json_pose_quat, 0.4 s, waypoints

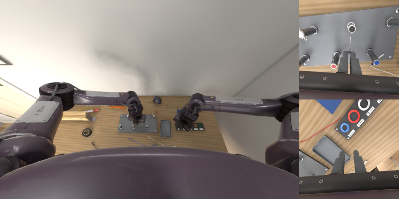R 333 -202 114, 0 0 -100, -71 -71 0, 19. L 378 81 71, 0 0 -100, -19 -98 0, 4. Base. Head 0 57. Camera 126 -1 786, 54 0 -84, 0 -100 0
{"right": {"position": [0.333, -0.202, 0.114], "rotation": [0.000, 0.924, -0.382, 0.000], "gripper": 0.019}, "left": {"position": [0.378, 0.081, 0.071], "rotation": [0.001, -0.995, 0.097, 0.000], "gripper": 0.004}, "base": [0.000, 0.000, 0.000], "head": [0.001, 1.001]}

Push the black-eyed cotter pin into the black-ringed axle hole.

{"right": {"position": [0.333, -0.203, 0.114], "rotation": [0.001, 0.924, -0.382, 0.001]}, "left": {"position": [0.384, 0.079, 0.072], "rotation": [0.000, -0.995, 0.098, 0.000], "gripper": 0.000}}
